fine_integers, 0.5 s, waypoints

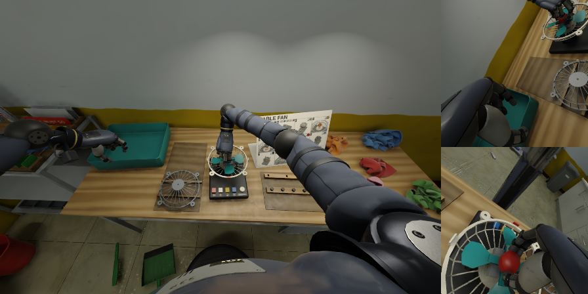R 543 -141 148, 1 1 -100, -95 32 -1, 32, tips 14 23 124, 24 71 125, 6 70 124, -10 41 65, -21 39 59. L 531 299 304, 6 6 -100, -68 74 0, 26, tips 15 -19 124, 15 -76 125, 6 -44 74, -10 -40 66, -21 -39 60. Camera 126 -15 751, 62 -13 -77, -21 -98 0
54327,-14123,14799,-18257,25357,-8,3213,1432,2344,12392,2354,7094,12478,591,7020,12432,-963,4052,6504,-2141,3929,5852,53123,29888,30355,-11153,28544,460,2596,1539,-1865,12404,1545,-7552,12535,582,-4370,7412,-984,-4041,6609,-2112,-3885,5979

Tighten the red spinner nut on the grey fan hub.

54246,-14165,14821,-4156,30989,-176,1467,1844,5353,11377,2175,5464,12077,600,5634,12008,-955,4042,5919,-2076,3923,5392,53102,29830,30326,-11137,28540,467,2618,1533,-1885,12402,1543,-7557,12529,580,-4380,7433,-988,-4050,6614,-2087,-3877,5978
